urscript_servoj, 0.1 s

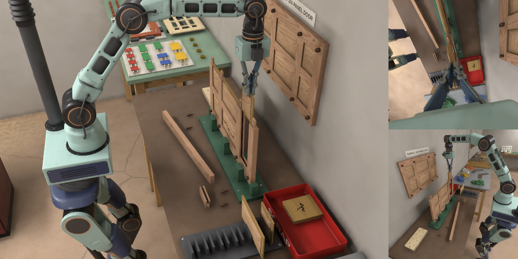R joints -2 32 -18 62 8 88 -108, 585 -88 1209, -2 -1 -100, 100 7 -2, 5. Torso joints 409. Base. Camera 199 -1180 1953, 14 77 -62, 98 -21 -5
servoj([-0.0338, 0.5595, -0.3191, 1.0816, 0.1479, 1.5409, -1.8828])
rq_move(247)
set_torso([0.409])
set_base([0.000, 0.000, 0.0000])

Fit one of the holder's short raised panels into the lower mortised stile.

servoj([-0.0360, 0.5568, -0.3177, 1.1027, 0.1466, 1.5217, -1.8825])
rq_move(255)
set_base([0.000, 0.000, 0.0002])
